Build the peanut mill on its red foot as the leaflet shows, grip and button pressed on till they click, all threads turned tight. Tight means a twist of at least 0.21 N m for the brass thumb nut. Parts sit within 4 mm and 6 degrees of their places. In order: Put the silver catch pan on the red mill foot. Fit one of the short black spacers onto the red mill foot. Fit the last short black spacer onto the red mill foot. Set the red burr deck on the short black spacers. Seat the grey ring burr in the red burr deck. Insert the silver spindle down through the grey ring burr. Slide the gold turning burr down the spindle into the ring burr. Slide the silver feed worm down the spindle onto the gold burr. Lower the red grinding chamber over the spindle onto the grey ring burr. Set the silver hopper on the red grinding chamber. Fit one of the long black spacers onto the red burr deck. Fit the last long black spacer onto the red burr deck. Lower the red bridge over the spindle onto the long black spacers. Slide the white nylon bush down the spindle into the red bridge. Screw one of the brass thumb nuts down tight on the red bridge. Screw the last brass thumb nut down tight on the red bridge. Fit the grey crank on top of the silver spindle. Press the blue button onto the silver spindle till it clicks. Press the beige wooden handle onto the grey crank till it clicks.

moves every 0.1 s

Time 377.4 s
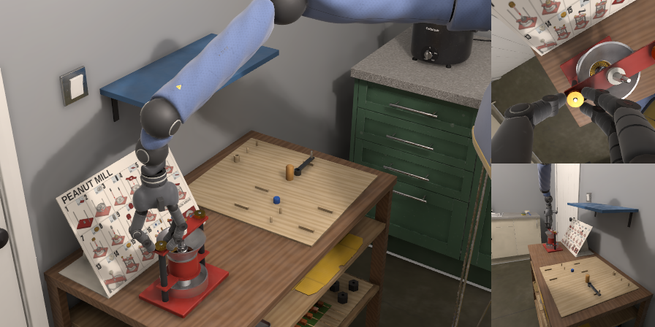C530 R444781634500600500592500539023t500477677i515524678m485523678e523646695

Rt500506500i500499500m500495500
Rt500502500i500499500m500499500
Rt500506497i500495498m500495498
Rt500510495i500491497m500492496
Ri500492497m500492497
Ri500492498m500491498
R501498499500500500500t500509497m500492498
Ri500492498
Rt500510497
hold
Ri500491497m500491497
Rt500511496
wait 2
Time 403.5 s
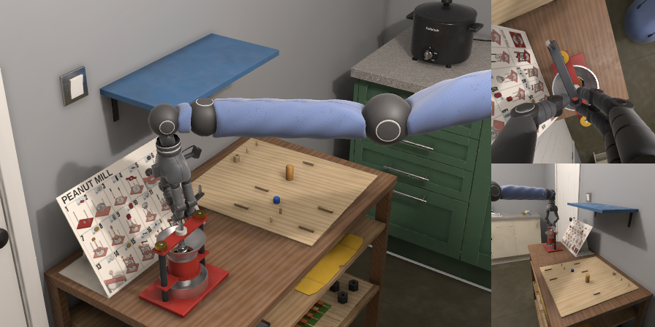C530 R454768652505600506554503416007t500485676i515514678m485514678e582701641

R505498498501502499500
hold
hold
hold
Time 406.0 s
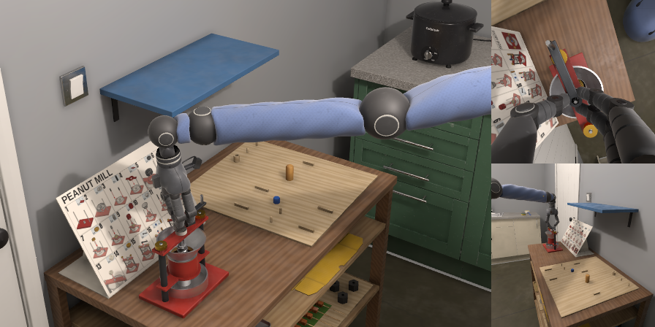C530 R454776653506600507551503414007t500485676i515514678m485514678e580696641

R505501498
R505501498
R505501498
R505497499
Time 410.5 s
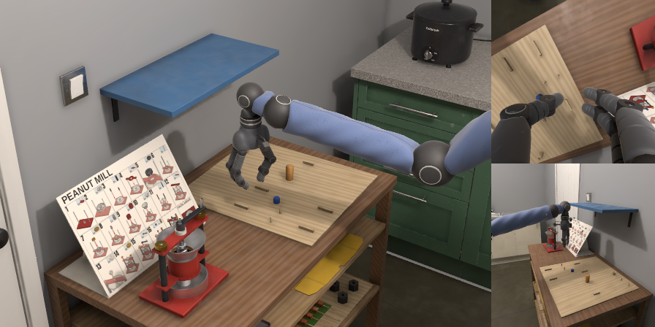C530 R501788722500600503411501454033t500471677i515527678m485527678e620748671

R533528542500531500500
R533528542500532500500
R533529540500531500500
R530527537500530500500
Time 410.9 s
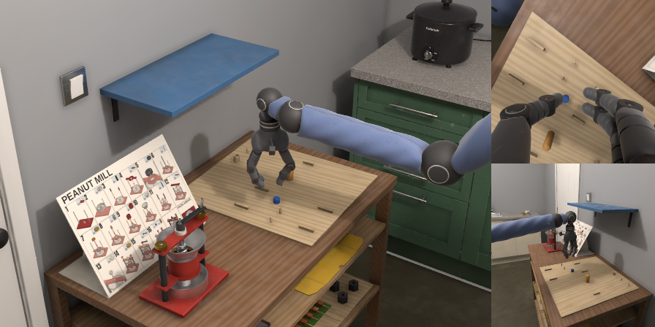C530 R516803744500600501400500506033t500471677i515527678m485527678e628752678

R525526529500527500500e502497510
R517522518500518500500
R509517508501509500500
R503509501501503500500
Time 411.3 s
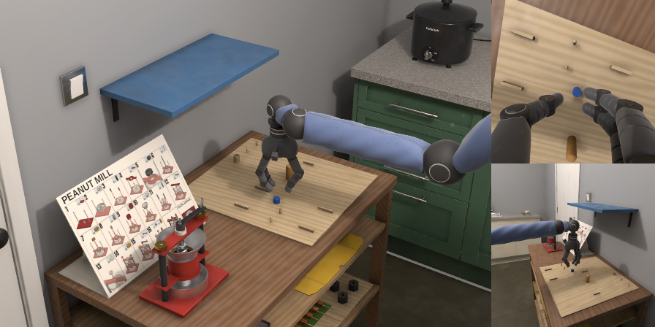C530 R522813751500600500405500530033t500471677i515527678m485527678e630752680

R501501499
hold
hold
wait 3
R499497500
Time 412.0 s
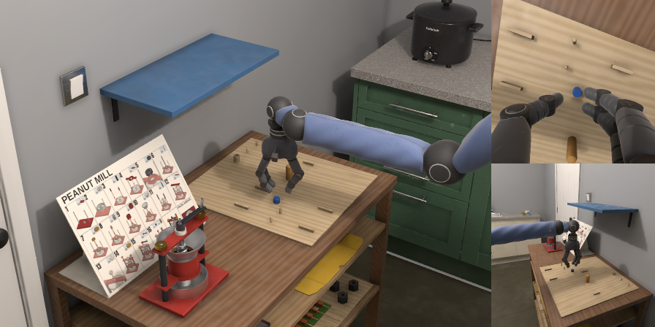C530 R522813751500600500405500530033t500471677i515527678m485527678e630752680

hold
hold
hold
R500511500
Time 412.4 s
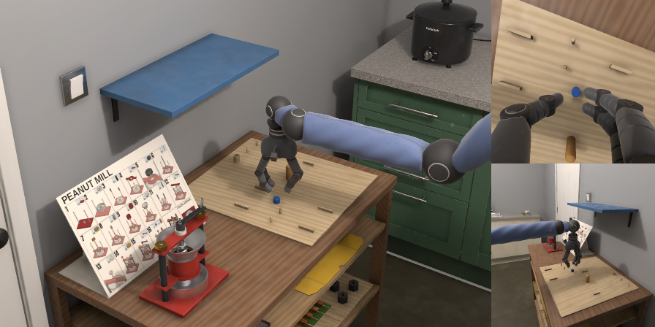C530 R522813752500600500405500530033t500471677i515527678m485527678e629752680

R499523501
R500525499
R500519498
R501510498
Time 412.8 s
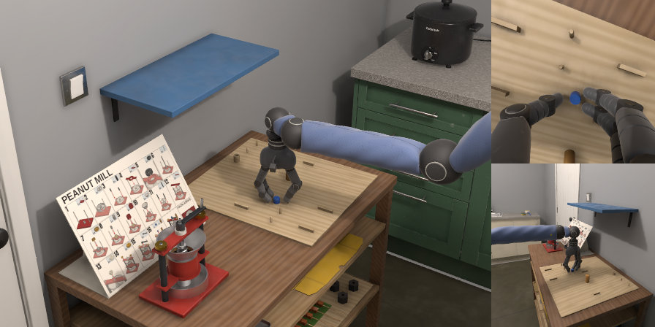C530 R521823752501600500405501530033t500471677i515527678m485527678e627751678

hold
hold
Ri500501500m500501501
Rt500504500i500497500m500497501
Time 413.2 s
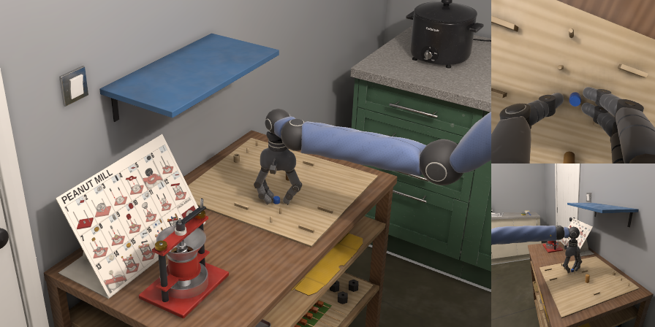C530 R521824752500600500405500530033t500471677i515527678m485527678e627751678

R501499499t500505500i500496500m500496500
R501498499m500496500
R502497499t500505500i500496500m500495500
Rt500505500i500496500m500495500
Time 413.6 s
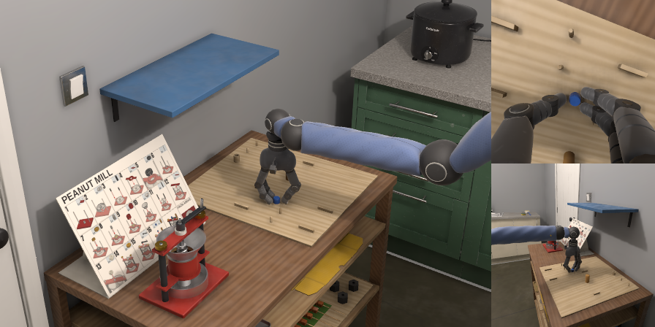C530 R521823752500600500405500530022t500477677i515522678m485522678e627751678

Rt500505500i500496500m500495500
Rt500505500i500496500m500495500
Rt500505500i500496500m500495500
Rt500505500i500496500m500495500
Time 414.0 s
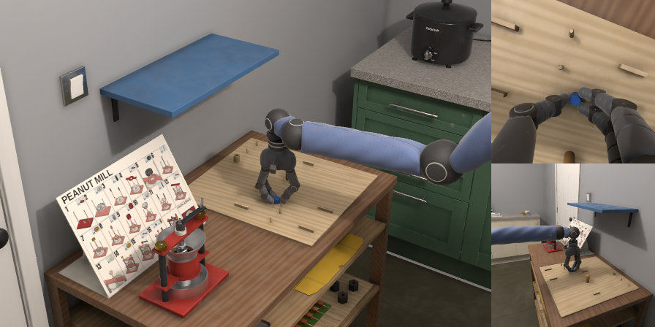C530 R521823752500600500405500530013t500483677i515518678m485518678e627751678

R501498499t500499500i500496500m500501500
Rt500502499i500499500m500498499
Rt500506498i500498499m500496499
Rt500510497i500496498m500493498
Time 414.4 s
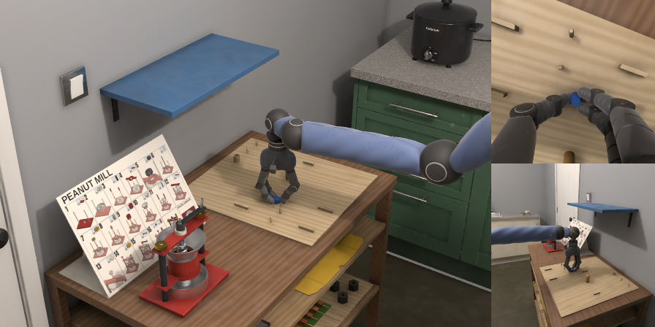C530 R521823752500600500405500530012t500483677i515517678m485517678e627751678

Rt500507497i500497498m500495498
Ri500496499m500494498
R501496499
R501489498
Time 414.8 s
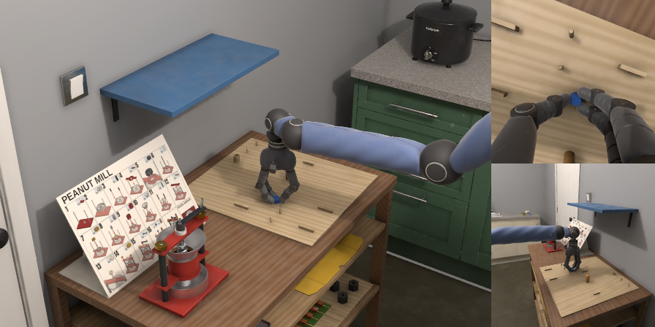C530 R521823752500600500405500530010t500484676i515517678m485517678e627751678

R500481497
R495474490
R489470482
R482464473501501500500
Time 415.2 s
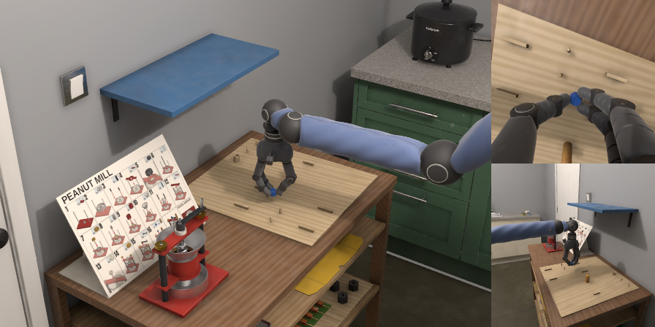C530 R517812746500600501405500530010t500484676i515517678m485517678e627751678

R478458467t500507498i500495498m500493498
R475456463500500501500i500494498
R473457461t500508497m500492497
R472459460
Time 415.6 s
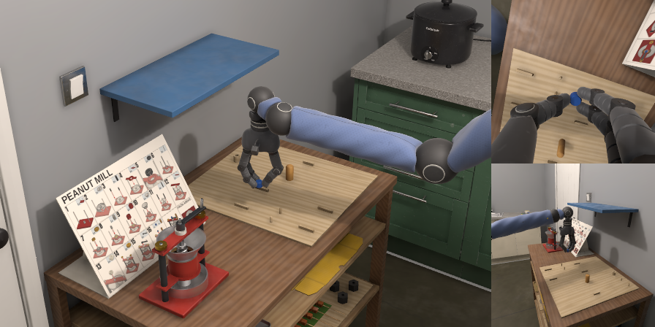C530 R506794730499600502405498530010t500484676i515516678m485517678e623749675

R472461460i500494498
R471463459
R470464458
R470466456
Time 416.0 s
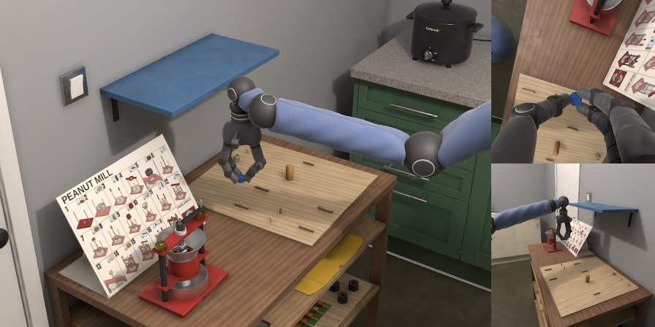C530 R494780714499600501405499530009t500484676i515516678m485517678e614741671

R469468455
R469470454
R468472453e467467477
R468475452
